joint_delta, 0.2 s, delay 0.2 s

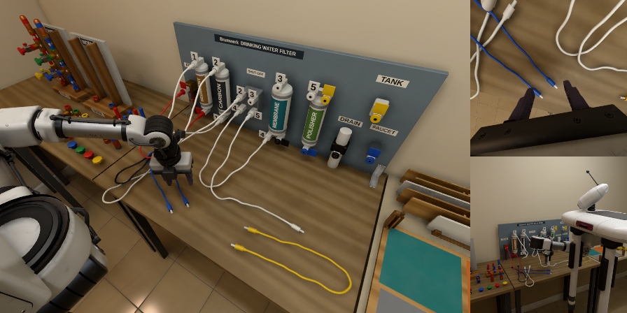R joints -87 103 95 137 -90 -75 -83, 567 115 101, 8 4 -100, 53 -85 1, 58. Torso joints 663. Base. Camera 294 -296 684, 57 39 -72, 54 -84 -4

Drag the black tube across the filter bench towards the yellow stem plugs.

R350499513432483508597500 B500500500
